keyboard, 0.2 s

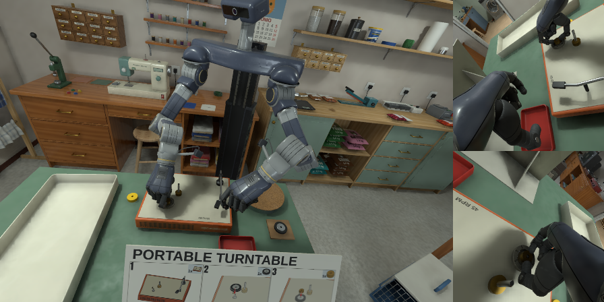R -132 571 481, -1 100 0, -8 0 -100, 7, tips 18 31 106, 18 62 108, 6 44 64, -10 41 57, -21 40 52. L 105 483 419, -1 100 0, 94 1 34, 39, tips 15 -10 115, 15 -84 116, 6 -43 74, -10 -40 66, -21 -39 60. Base. Camera 634, 8 56 82, 99 -14 0

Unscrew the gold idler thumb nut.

R> s1 q23 x7 middle 0 1 -1 ring 0 1 -1 little -1 1 -1
